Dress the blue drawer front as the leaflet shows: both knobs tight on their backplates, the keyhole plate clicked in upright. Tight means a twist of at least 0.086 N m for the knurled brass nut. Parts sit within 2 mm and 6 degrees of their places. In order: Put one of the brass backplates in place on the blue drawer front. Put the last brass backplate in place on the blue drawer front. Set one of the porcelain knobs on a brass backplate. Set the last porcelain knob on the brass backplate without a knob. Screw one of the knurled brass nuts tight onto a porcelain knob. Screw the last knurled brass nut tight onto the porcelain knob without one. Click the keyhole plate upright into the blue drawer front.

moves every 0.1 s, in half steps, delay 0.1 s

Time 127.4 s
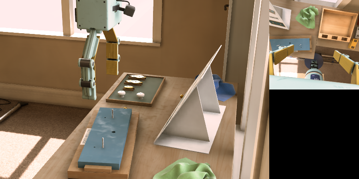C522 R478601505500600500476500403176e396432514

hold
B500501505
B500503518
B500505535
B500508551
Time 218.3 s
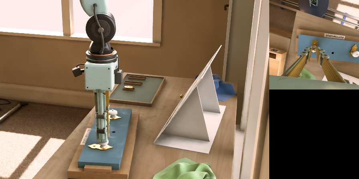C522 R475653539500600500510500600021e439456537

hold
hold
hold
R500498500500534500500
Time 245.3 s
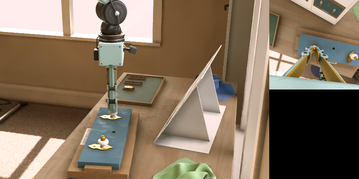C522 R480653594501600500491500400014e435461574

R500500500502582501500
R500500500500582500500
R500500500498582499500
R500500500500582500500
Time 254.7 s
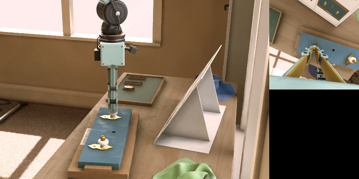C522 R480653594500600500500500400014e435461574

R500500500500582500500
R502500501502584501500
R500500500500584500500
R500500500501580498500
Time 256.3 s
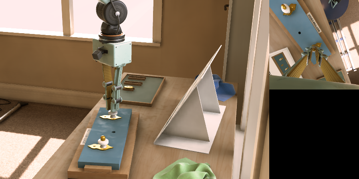C522 R480653594500600500437500577014e435461574

hold
hold
R502500501500498500514
R502500501500498500508
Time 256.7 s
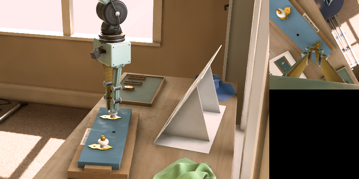C522 R480653594500600500442500582014e435461574

hold
hold
R500500500500492500500
R500500500500462500500
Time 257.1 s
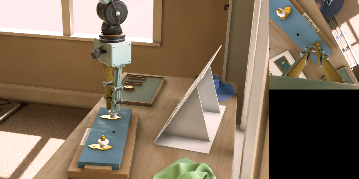C522 R480653594500600500442500581022e435461574

R500500500500432500500
R500500500500418500500
R500500500500416500500
R500500500500416500500
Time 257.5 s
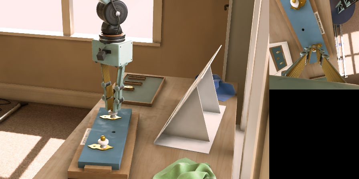C522 R480653594500600500414500551022e435461574

R500500500500416500500
R500500500500418500500
R500500500500420500500
R500500500500420500500
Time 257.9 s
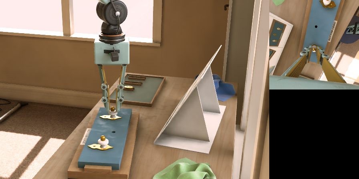C522 R480653594500600500400500490022e435461574

R500500500500420500500
R500500500500422500500
R500500500500422500500
R500500500500422500500
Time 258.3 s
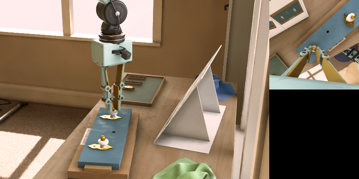C522 R480653594500600500423500436022e435461574

R500500500500420500500
R500500500500420500500
R500500500500420500500
R500500500500422500500
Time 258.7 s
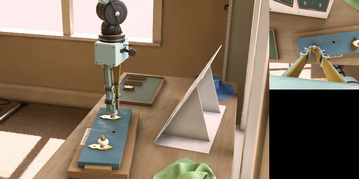C522 R480653594500600500472500404022e435461574

R500500500500422500500
R500500500500420500500
R500500500500420500500
R500500500500418500500
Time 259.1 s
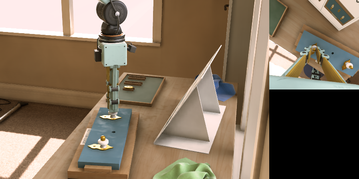C522 R480653594500600500531500405022e435461574

R500500500500418500500
R500500500500418500500
R500500500500416500500
R500500500500416500500
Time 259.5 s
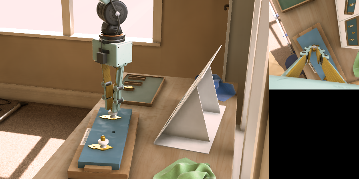C522 R480653594500600500580500440022e435461574

R500500500500416500500
R500500500500418500500
R500500500500418500500
R500500500500416500500
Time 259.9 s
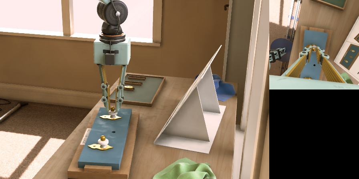C522 R480653594499600500600501499022e436461574

R500500500500416500500
R500500500500418500500
R500500500500418500500
R500500500500416500500
